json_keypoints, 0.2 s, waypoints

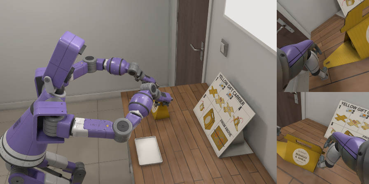R 685 7 106, 3 31 -95, 100 -2 3, 21, tips 16 22 107, 17 71 108, 6 45 63, -10 44 55. L 691 268 39, 3 0 -100, -100 3 -3, 36, tips 15 -13 111, 15 -83 116, 6 -43 74, -10 -40 66. Base. Camera 222 -1256 1065, 20 82 -54, 96 -27 -4
{"right": {"points": [681.8, -29.6, 220.4, 664.9, 7.7, 105.8, 706.0, 7.1, 106.9], "thumb": [16.4, 21.8, 106.6], "index": [16.7, 70.7, 107.8], "middle": [6.4, 45.1, 63.2], "ring": [-10.4, 43.6, 55.5]}, "left": {"points": [688.2, 268.3, 158.8, 663.5, 268.5, 38.1, 719.3, 267.1, 39.6], "thumb": [15.1, -12.5, 111.1], "index": [15.3, -83.2, 115.6], "middle": [6.0, -43.5, 74.3], "ring": [-10.0, -39.9, 66.1]}, "base": [0.0, 0.0, 0.000]}

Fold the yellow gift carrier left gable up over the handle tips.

{"right": {"points": [682.5, -30.1, 218.7, 672.7, 7.1, 104.3, 699.0, 6.6, 104.9], "thumb": [18.2, 31.6, 103.4], "index": [18.5, 61.6, 104.0], "middle": [6.3, 45.1, 63.1], "ring": [-10.4, 43.7, 55.4]}, "left": {"points": [687.8, 269.1, 147.8, 664.9, 269.2, 26.9, 718.8, 268.2, 28.7], "thumb": [15.1, -12.5, 110.1], "index": [15.3, -81.3, 113.0], "middle": [7.0, -43.5, 74.3], "ring": [-9.9, -40.0, 66.0]}, "base": [0.8, 0.0, 0.000]}
